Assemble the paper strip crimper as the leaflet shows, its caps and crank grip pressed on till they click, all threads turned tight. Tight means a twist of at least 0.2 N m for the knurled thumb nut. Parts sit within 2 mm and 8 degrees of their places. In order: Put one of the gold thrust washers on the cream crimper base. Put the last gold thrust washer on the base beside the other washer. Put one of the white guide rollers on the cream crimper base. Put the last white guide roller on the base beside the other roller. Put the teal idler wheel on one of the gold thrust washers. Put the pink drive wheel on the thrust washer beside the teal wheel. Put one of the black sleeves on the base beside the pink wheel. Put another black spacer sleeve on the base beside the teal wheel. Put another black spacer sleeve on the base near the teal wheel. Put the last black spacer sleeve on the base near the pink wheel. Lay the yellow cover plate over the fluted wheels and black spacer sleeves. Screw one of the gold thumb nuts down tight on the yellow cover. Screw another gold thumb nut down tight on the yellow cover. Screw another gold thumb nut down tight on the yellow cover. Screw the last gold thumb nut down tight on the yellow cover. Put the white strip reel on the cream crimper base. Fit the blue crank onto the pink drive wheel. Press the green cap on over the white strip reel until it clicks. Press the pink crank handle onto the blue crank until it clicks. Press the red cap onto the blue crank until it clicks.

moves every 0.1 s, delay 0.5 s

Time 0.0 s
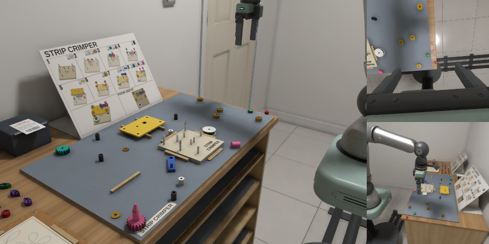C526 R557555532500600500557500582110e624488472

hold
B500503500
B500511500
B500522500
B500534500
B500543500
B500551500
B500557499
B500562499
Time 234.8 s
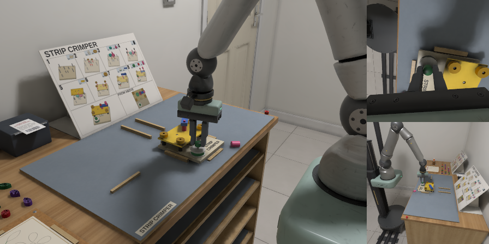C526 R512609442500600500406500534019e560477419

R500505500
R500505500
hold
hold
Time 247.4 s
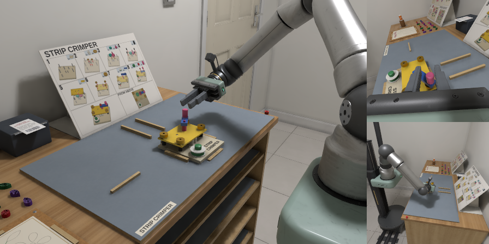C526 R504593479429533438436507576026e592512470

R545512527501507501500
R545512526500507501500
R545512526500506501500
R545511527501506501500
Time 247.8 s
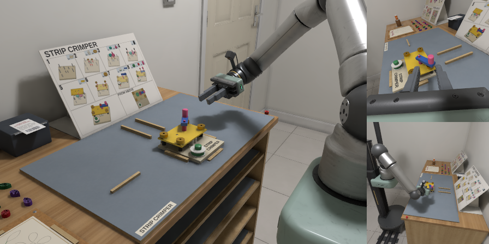C526 R521594489423532444443506582032e602511469

R545511527501507501500
R546512527501507501500e519517501
R546512527501506502500e517520502
R544511526501506502500
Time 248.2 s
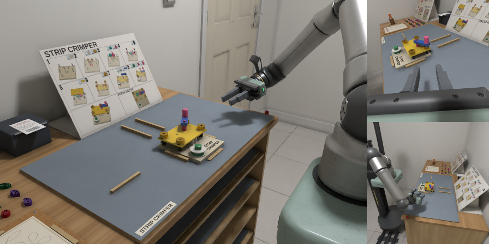C526 R538599499418531452451504587032e614516470

R542513525501507501500
R538514522501506500500
R527513516500504501500
R514511509500503501500
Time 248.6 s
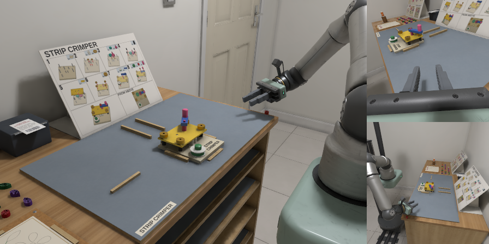C526 R561604513413530462460502592032e623524470

R505507503
hold
R500501500
hold
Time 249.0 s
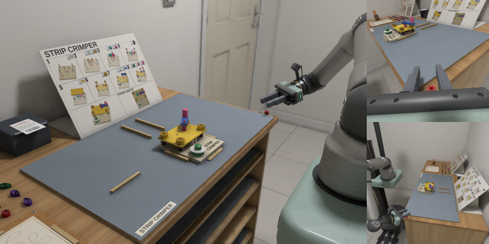C526 R579610523409530470469500595032e631534471

R500501500
R499507500
R499514500
R500515500
R501512500
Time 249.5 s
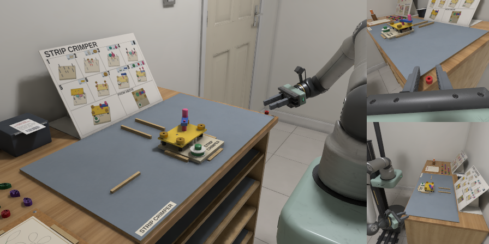C526 R581613525409529472470500596032e632538472

R500508500
hold
hold
R500500500500500500468
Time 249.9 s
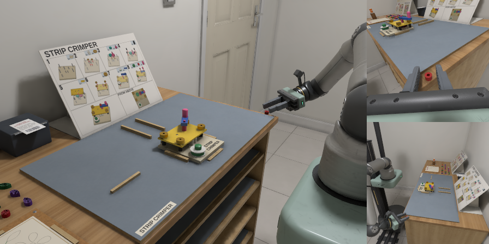C526 R581616525409529472470500596032e632540472

hold
hold
hold
hold
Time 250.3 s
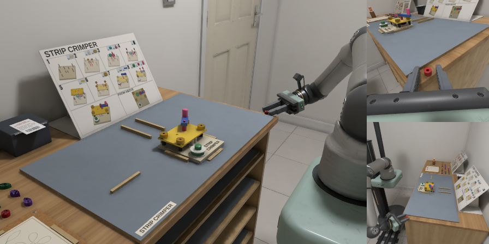C526 R581619525409529472470500596032e632543473

hold
R500493500
R500486500501500498500
R498486499504500489500
R496490497506500479500
R493495495508500473500
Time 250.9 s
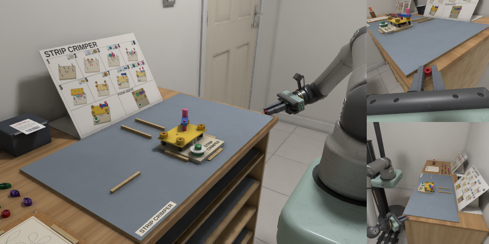C526 R581619525409529472470500596015e632543473

R491499495509500470500
R490501495509500469500
R491501494509500469500
R492502494509499470500
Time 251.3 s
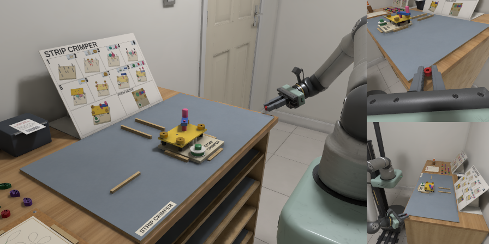C526 R580615525412540473471500596015e631536472

R491502494509499470500
R491502494509500469500
R492501494509500469500
R492501495508500469500
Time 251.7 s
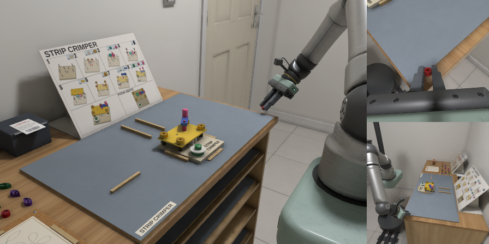C526 R577614522435573480471500596015e617511466

R492502495508500470500
R494504496508500473500
R497505497507500478500
R499504499504500487500
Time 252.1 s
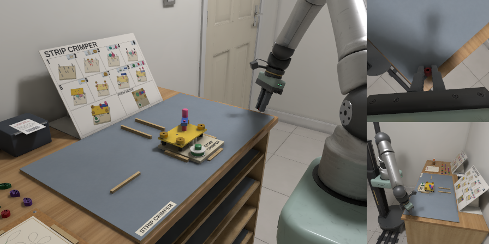C526 R573615519480598494470500596015e594496458

hold
hold
hold
R500501500
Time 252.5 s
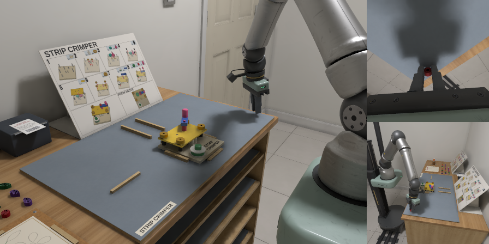C526 R570616517520598507470499595015e566494451

hold
R500501500
R500501500
hold
hold
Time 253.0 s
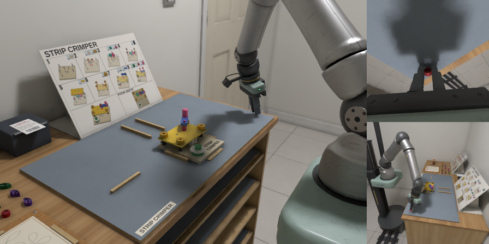C526 R570617517528596509470500595015e558496449

hold
R500502500
R500504500
R500505500
R500504500
R500504500e494504501
R500500500e500500500
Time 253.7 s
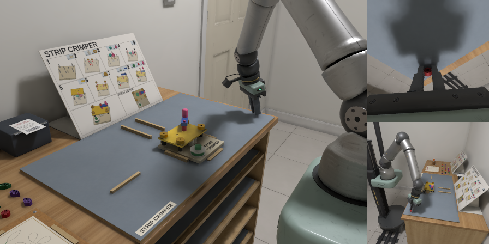C526 R570617517528596509470500595015e558496449

hold
hold
hold
hold
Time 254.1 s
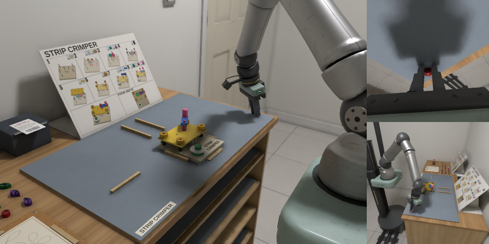C526 R570619517528596509470500596015e558497450

hold
R500500500500500500510
R500500500500500500509
hold
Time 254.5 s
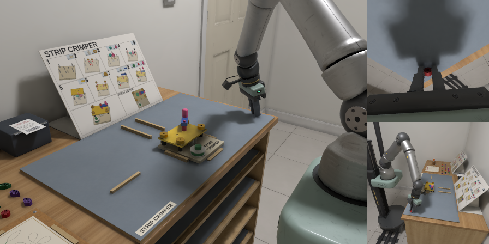C526 R570619517528596509470500596015e558497450

hold
R500499500
R500493500
R499487500499500501500
R498486499497500508500
R497489499495500516500
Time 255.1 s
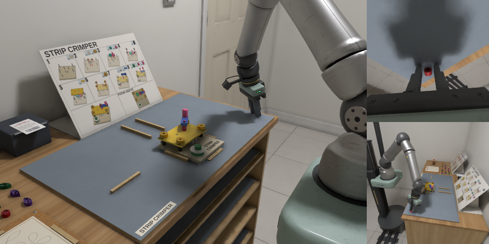C526 R570619517528596509470500595024e558497450

R499492500493500523500
R498494500491500528508
R500495500491500531500
R501497500491500532500
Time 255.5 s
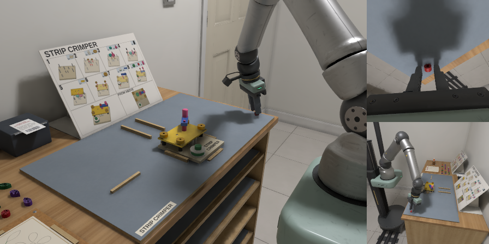C526 R570616517527596508470500595024e559495449

R501498501491501532500
R502498502490501532500
R502498501491500532500
R502499501491500532500
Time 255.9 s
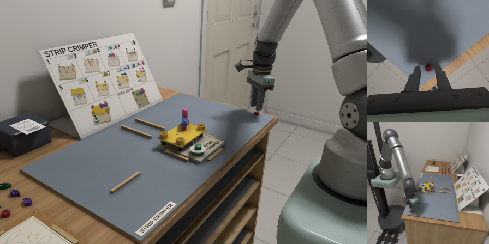C526 R569612517490599496470501595032e579492452

R502499501491500532500
R502500501491500531500
R502501500491500529500
R500501500492500526500e524546511
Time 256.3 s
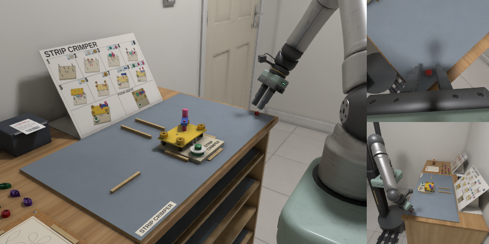C526 R569611517452586485470501596032e604499460

R500501500495501516500
hold
R500500500500500501500
hold
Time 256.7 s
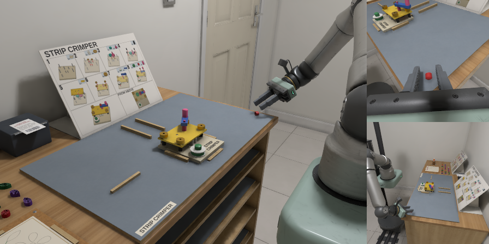C526 R570610517416548474470500595032e624517467

hold
R499507500
R499515500
R500516500
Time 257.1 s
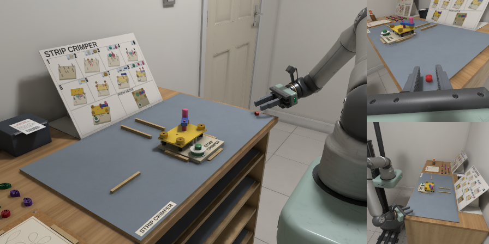C526 R570610517409530472470500596032e631529470

R500512500
R500507500
hold
hold
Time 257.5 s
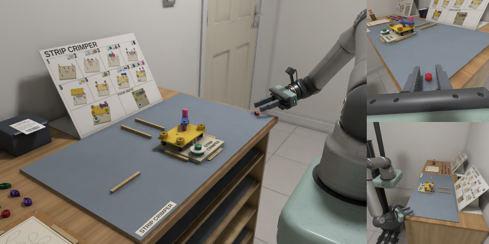C526 R570613518409530472470500595032e631531470

R500500499499500500468
hold
hold
hold
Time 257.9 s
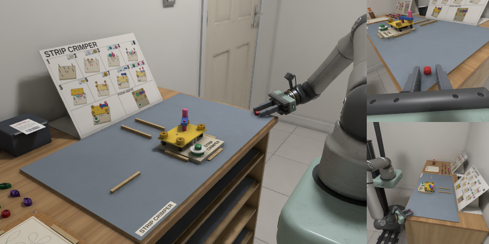C526 R570617518409530472470500595032e631535472

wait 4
R500499501
hold
hold
hold
R497493498501501497500
R492487495502502494500
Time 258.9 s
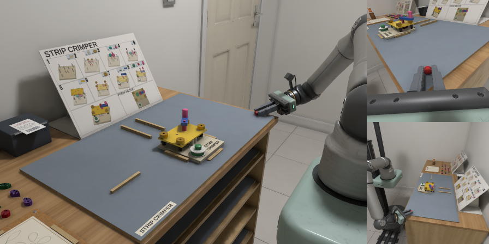C526 R570617517409529471470501595015e631535472

R482484488504503488500
R471486482505504482500
R465488476505505479500
R464491474505505478500
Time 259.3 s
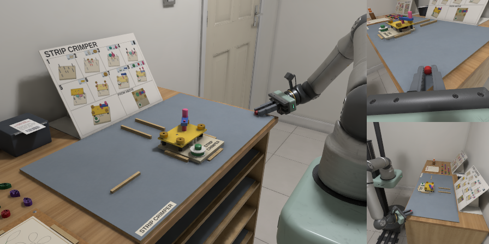C526 R570617518409530472470501596015e631535472

R464491475505505477500
R463490475504505477500
R464490474503505477500
R464490474503505477500
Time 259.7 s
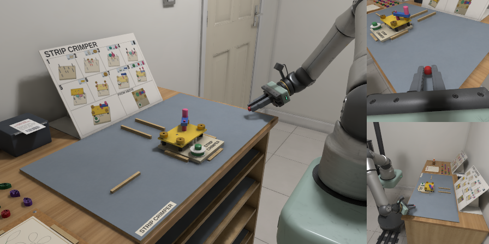C526 R560610511416550479476500597015e625516466

R464489474503506477500
R464488474502506478500e447478464
R464488474501505478500e455485467
R465488474501505477500e460492472
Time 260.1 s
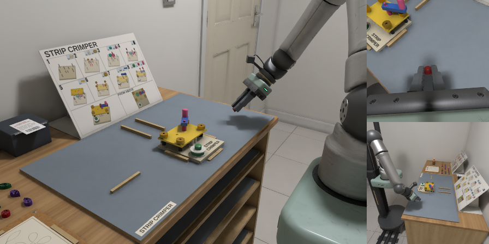C526 R544606500436576489484500599015e606493454

R465487473501506477500e460496475
R465487473501506477500e457501479
R465490473500506477500
R466493473499506477500
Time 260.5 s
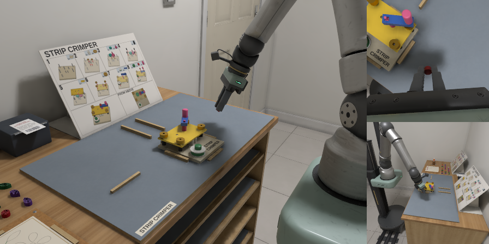C526 R531602489461592497491500600015e582480439

R471500476499505480500
R478507482499504484500
R488510490499503490500
R496508496499502495500
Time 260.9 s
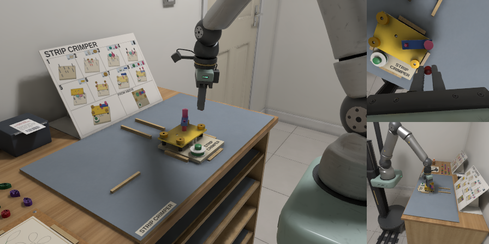C526 R513596476499600500500500600015e565478427

R500504499500501498500
R500502500
hold
hold
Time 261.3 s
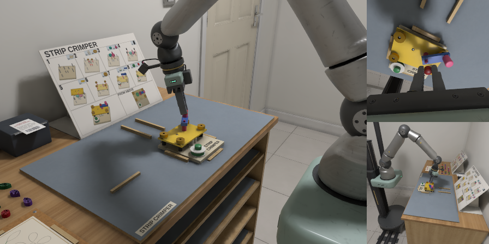C526 R503596467524597498507500600015e547485424

hold
R500501500
R501503500
R501504500
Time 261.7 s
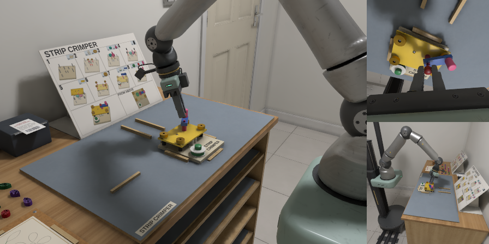C526 R502598466529596498509499600015e543488425

R501503500
R501503500
R500504500
R500505500
R500504500
R500504500
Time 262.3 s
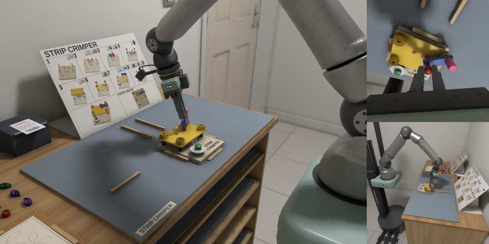C526 R502599466529596498509500600015e543488425

R500504500
R500504500
R500505500
R500505500
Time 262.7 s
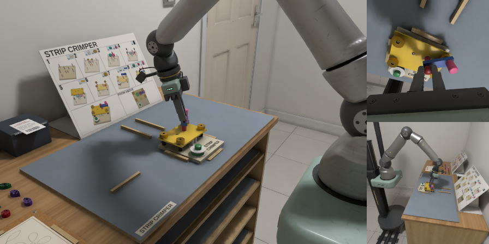C526 R502601466529596498509500600015e543489426

hold
R500504500499500500500
hold
hold
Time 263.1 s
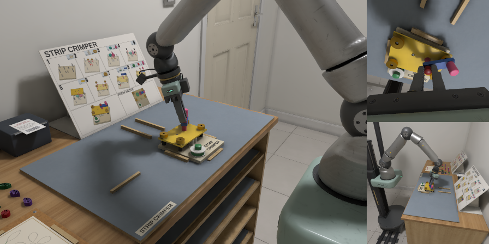C526 R502602466529596498509500600015e542489426

R501502500
R501500500500501500500
R501500500501507500500
R501500500501514499500
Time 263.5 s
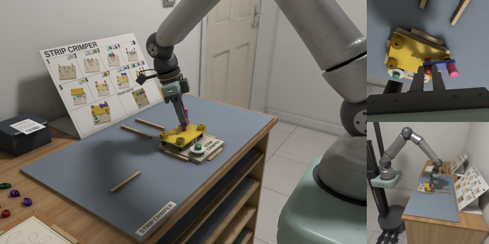C526 R502602466529596498509500600015e542490426

R501500501501518499500
R501500501502518499500
R501500501502518499500
R501500501502518499500
R501500502501518499500
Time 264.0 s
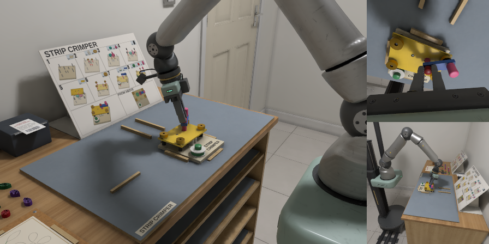C526 R502602467529596497513499599015e542489426

R501500501500516500500
R501500501499510500500
R501500500499503501500
hold
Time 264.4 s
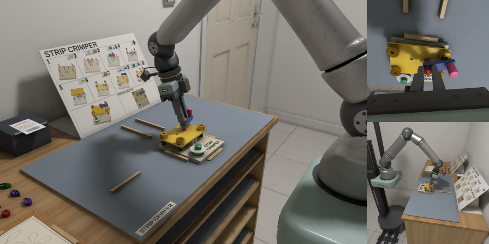C526 R502602467528596491540497592015e541490427

hold
hold
R500500500500500499510
R500500500500500500509
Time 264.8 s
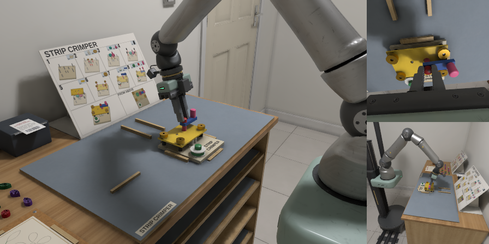C526 R502602467525596485559498581015e541491428

R500500500500500500500
hold
R500498500
R500496500
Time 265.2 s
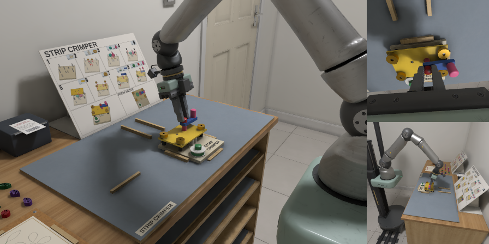C526 R502602467524596484559498581015e542491428

R500488500
R500479500
R501468499500500500540
R502459498500500500540
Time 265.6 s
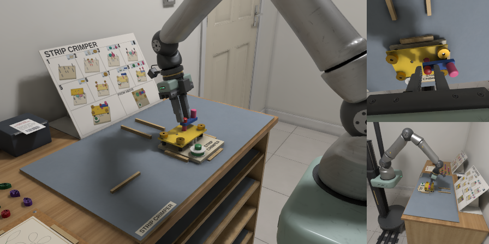C526 R502602467524596484559498581024e541491428

R506454496500500500540
R510453493500500500540
R513457491500500500537
R514465490
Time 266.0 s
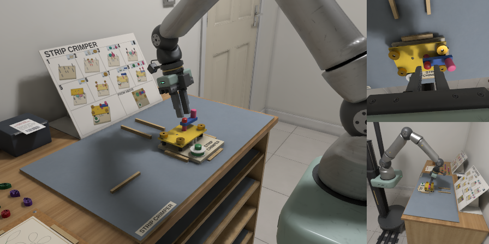C526 R503597467524596484559498581024e543489427

R511475492499500499500
R507486495
R504494498
R503497498
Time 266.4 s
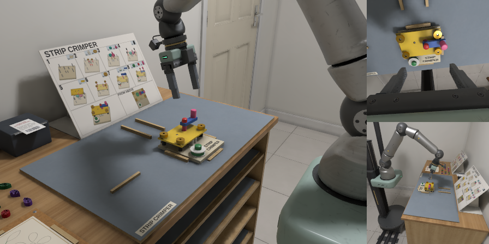C526 R505577465524596485559498581102e552481420

R502497499
hold
R500500500
hold
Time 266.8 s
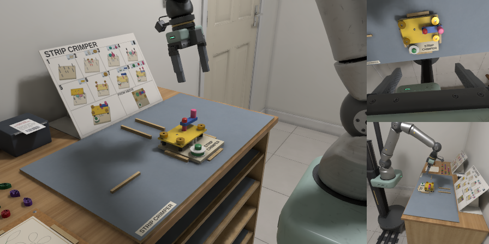C526 R509566462524596484559498581110e558476415

hold
R497509502502500502500
R494519504503500504460
R490531507504499507460
